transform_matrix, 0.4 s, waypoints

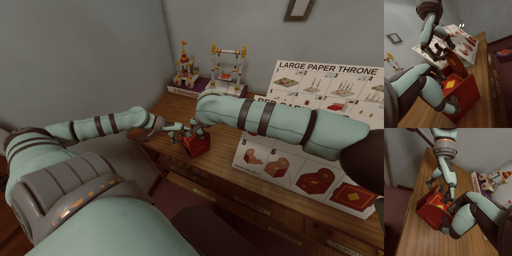R 359 253 131, -9 -18 -98, 37 90 -20, 0, tips 15 27 90, 17 37 87, 5 38 53. L 336 314 84, 6 -44 -90, -76 56 -32, 27, tips 13 -12 91, 13 -67 91, 5 -36 63. Base. Head 39 44. Camera 132 54 558, 45 45 -77, 62 -78 -9
right matrix: -0.923 0.375 -0.088 0.359 0.385 0.905 -0.182 0.253 0.011 -0.202 -0.979 0.131; gripper: 0.000; thumb: 0.015 0.027 0.090; index: 0.017 0.037 0.087; middle: 0.005 0.038 0.053
left matrix: -0.646 -0.761 0.057 0.336 -0.702 0.563 -0.437 0.314 0.301 -0.322 -0.898 0.084; gripper: 0.027; thumb: 0.013 -0.012 0.091; index: 0.013 -0.067 0.091; middle: 0.005 -0.036 0.063
base: 0.000 0.000 0.000
head: 0.680 0.769

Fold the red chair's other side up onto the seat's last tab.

right matrix: -0.923 0.376 -0.087 0.360 0.386 0.904 -0.183 0.252 0.010 -0.202 -0.979 0.123; thumb: 0.017 0.041 0.083; index: 0.019 0.028 0.082
left matrix: -0.627 -0.779 0.019 0.356 -0.709 0.560 -0.429 0.310 0.324 -0.283 -0.903 0.085; thumb: 0.013 -0.012 0.090; middle: 0.005 -0.037 0.063
